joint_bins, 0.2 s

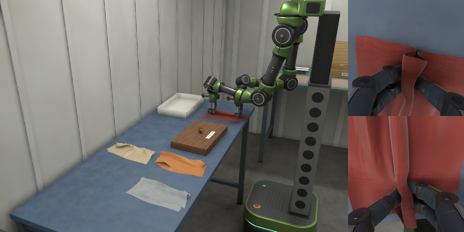R joints -41 -6 109 29 -76 131, 343 71 878, 1 -1 -100, -1 -100 1, 0, tips 0 -9 146, 12 4 148, -12 6 147. L joints -11 10 91 39 -92 105, 515 68 877, -1 1 -100, -1 -100 -1, 0, tips 0 12 146, 12 -4 147, -12 -2 147. Torso joints 698. Base. Camera -110 2044 1690, 39 -84 -38, -91 -42 -1

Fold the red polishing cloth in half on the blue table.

128 128 128 128 128 128 1 128 133 124 128 124 125 128 124 126 128 128 128 128 128 128 0 128 126 127 128 129 127 128 130 127 128 128 128 128
